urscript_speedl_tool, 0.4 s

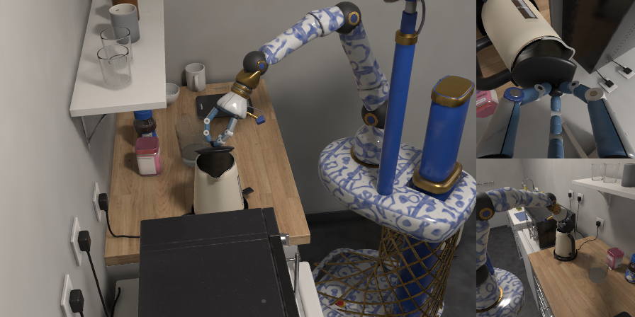R -108 1014 1412, -50 72 -48, -39 -68 -62, 17, tips 0 -17 146, 15 8 146, -13 8 146. Camera 1290, -2 61 79, 100 4 0

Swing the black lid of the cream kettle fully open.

speedl(in_tool([-0.036, -0.011, -0.037, -0.51, 0.29, 0.37]), a=5)
rq_move(253)
set_thumb([0.000, 0.003, -0.001])
set_index([-0.003, -0.001, -0.003])
set_middle([0.004, -0.002, -0.003])
